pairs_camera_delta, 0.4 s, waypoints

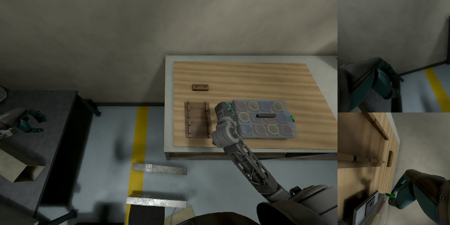R 310 -15 648, 78 -15 61, -45 -81 38, 4, tips 15 34 124, 16 60 125, 6 44 63, -10 42 56. L -525 50 520, 0 41 91, 33 86 -38, 27, tips 15 -26 124, 23 -68 125, 6 -68 125, -10 -40 66. Base. Camera 697, 0 -40 -91

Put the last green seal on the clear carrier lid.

R: position x=+14 y=+19 z=-11 rotation rx=+4.8 ry=+15.7 rz=+5.4 grip=-4 thumb thumb_x=+2 thumb_y=+15 thumb_z=-5 index index_x=+2 index_y=-14 index_z=-5 middle middle_x=+0 middle_y=+0 middle_z=+0 ring ring_x=+0 ring_y=-1 ring_z=+0 | L: position x=+0 y=+0 z=+0 grip=+1 thumb thumb_x=+0 thumb_y=+0 thumb_z=+0 index index_x=+0 index_y=+0 index_z=+0 middle middle_x=+0 middle_y=+0 middle_z=+0 ring ring_x=+0 ring_y=+0 ring_z=+0 | base forward=+0 left=+0 turn_left=+0.0
